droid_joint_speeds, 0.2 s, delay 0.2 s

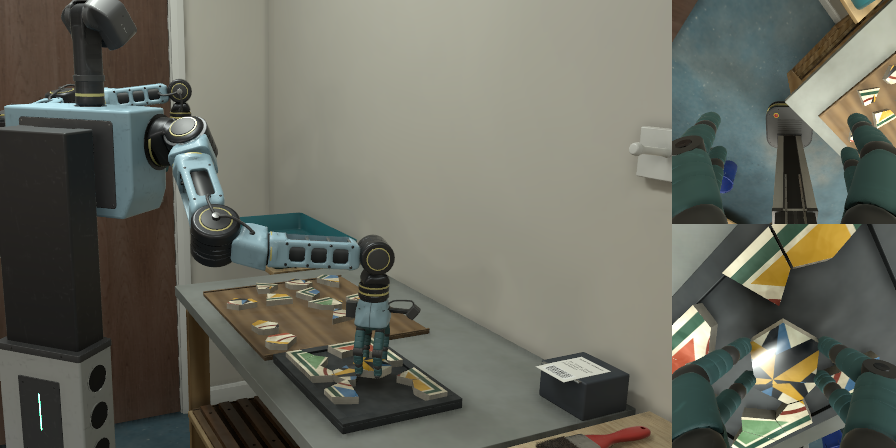R joints -53 28 70 83 -122 86 -70, 14 -668 54, 1 0 -100, -99 -13 -1, 58, tips 18 -36 131, 19 38 131, -19 37 131, -19 -35 131. L joints 99 20 -87 79 -83 98 -30, 511 54 326, 0 0 -100, 0 -100 0, 112, tips 19 66 131, 19 -66 131, -19 -66 131, -19 66 131. Torso joints 830. Base. Camera -1296 -1051 636, 92 32 -22, 34 -94 2

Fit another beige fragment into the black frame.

[0.03, 0.00, -0.04, -0.05, -0.02, -0.04, -0.02, 0.62, 0.000, 0.000, 0.000, 0.000, 0.000, 0.000, 0.000, 0.000, 0.000, 0.000, 0.000, 0.000, 0.00, 0.00, 0.00, 0.00, 0.00, 0.00, 0.00, 0.00, 0.000, 0.000, 0.000, 0.000, 0.000, 0.000, 0.000, 0.000, 0.000, 0.000, 0.000, 0.000, 0.000, 0.000, 0.000, 0.00]
